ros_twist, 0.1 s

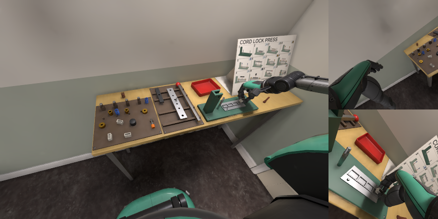R 433 -582 52, 0 -21 -98, 100 -2 1, 8, tips 16 35 124, 23 58 125, 6 57 125, -10 42 56, -22 41 51. L 351 349 370, 0 0 -100, -100 0 0, 96, tips 15 12 123, 21 -106 124, 4 -106 125, -13 -107 122, -28 -104 102. Base. Head -18 42. Camera 144 -26 480, 60 -23 -77, -31 -95 5

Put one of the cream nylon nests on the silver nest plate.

right_twist: {linear: {x: 0.000, y: 0.000, z: -0.018}, angular: {x: 0.00, y: 0.00, z: 0.09}}
right_gripper: {position: 0.000}
right_thumb: {thumb_x: 0.000, thumb_y: 0.000, thumb_z: 0.000}
right_index: {index_x: 0.000, index_y: 0.000, index_z: 0.000}
right_middle: {middle_x: 0.000, middle_y: 0.000, middle_z: 0.000}
right_ring: {ring_x: 0.000, ring_y: 0.000, ring_z: 0.000}
right_little: {little_x: 0.000, little_y: 0.000, little_z: 0.000}
left_twist: {linear: {x: 0.000, y: 0.000, z: 0.000}, angular: {x: 0.00, y: 0.00, z: 0.00}}
left_gripper: {position: 0.096}
left_thumb: {thumb_x: 0.000, thumb_y: 0.000, thumb_z: 0.000}
left_index: {index_x: 0.000, index_y: 0.000, index_z: 0.000}
left_middle: {middle_x: 0.000, middle_y: 0.000, middle_z: 0.000}
left_ring: {ring_x: 0.000, ring_y: 0.000, ring_z: 0.000}
left_little: {little_x: 0.000, little_y: 0.000, little_z: 0.000}
cmd_vel: {linear: {x: 0.000, y: 0.000}, angular: {z: 0.00}}
head: {pan: 0.00, tilt: 0.00}
